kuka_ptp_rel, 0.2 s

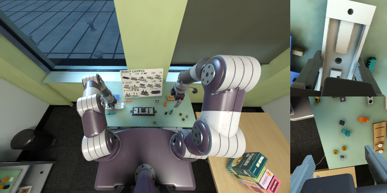R joints 4 -1 37 109 0 34 -94, 364 -210 315, 0 0 -100, 100 0 0, 94. L joints 18 69 18 78 0 15 -104, 454 315 30, 0 0 -100, -100 -6 0, 60. Torso joints 833. Base. Head 0 58. Camera 12 1 915, 53 0 -85, 0 -100 0

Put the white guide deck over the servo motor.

R: GRIP(94.0)
L: PTP_REL {A1 -3.36, A2 -3.79, A3 -0.53, A4 1.98, A5 -0.01, A6 2.35, A7 3.37}
L: GRIP(49.7)
